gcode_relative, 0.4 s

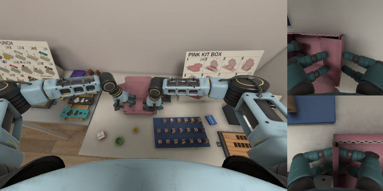R 410 -57 -8, 0 0 -100, 0 100 0, 0, tips 19 -8 106, 19 8 106, -19 8 106, -19 -8 106. L 417 96 24, 0 -29 -96, 1 96 -29, 29, tips 19 22 109, 19 -22 109, -19 -23 109, -19 23 109. Base. Head 0 56. Camera 122 0 566, 56 0 -83, 0 -100 0

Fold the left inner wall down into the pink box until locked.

T1 G91 G1 X0.0 Y-0.3 Z0.0 A0.0 B0.0 C0.0 S0.0
T2 G91 G1 X-0.3 Y8.4 Z-11.4 A12.4 B0.1 C0.0 S28.4
